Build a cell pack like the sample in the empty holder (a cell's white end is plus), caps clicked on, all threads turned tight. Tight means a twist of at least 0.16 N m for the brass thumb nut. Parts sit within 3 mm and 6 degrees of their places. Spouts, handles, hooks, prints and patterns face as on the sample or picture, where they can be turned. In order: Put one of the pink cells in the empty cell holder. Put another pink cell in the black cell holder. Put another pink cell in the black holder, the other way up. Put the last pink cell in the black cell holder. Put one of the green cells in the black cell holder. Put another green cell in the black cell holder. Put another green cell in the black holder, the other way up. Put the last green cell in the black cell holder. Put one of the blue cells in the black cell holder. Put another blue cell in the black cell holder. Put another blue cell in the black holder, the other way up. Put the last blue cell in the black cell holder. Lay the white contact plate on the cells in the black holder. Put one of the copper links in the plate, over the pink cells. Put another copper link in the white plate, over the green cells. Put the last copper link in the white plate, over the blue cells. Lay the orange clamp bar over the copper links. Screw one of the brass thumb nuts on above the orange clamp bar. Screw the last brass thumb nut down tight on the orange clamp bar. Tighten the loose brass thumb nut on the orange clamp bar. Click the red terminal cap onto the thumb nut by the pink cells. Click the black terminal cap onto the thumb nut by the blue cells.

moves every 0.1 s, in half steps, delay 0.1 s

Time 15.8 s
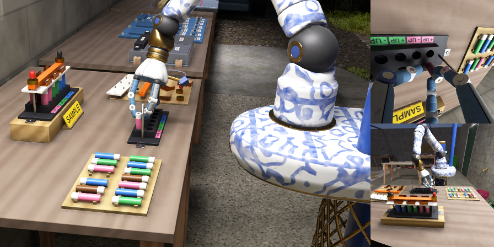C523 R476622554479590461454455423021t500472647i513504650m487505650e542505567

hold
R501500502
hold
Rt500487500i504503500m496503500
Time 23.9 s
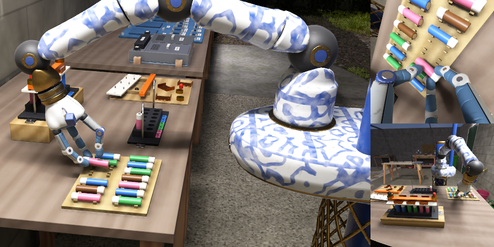C523 R450624499541591497409541506022t500471646i514505651m487504651e498534510

R481422575500470544500
R475420590497464554500
R477422596493462558500
R498422597490464557500
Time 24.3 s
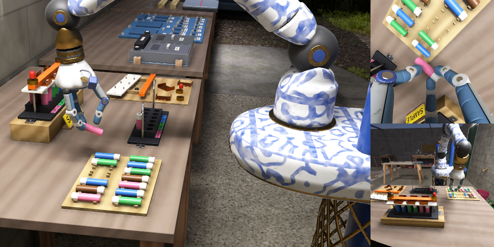C523 R444608517504600500402504481022t500471646i514505651m487504651e514508520

R524424596487470557500
R558440587483478552500
R580454579481482546500e629436557
R591474571483488539500e616456548
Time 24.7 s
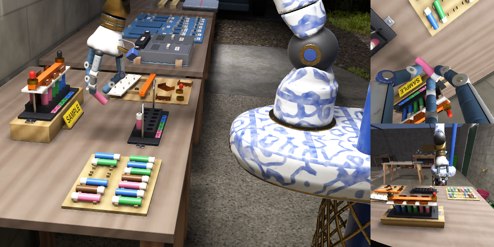C523 R454595536466593486413463466022t500471646i514505651m487504651e541490534

R596500561485492535500e597476550
R595520554485494533500
R594532550484494531500
R592552544482494532500
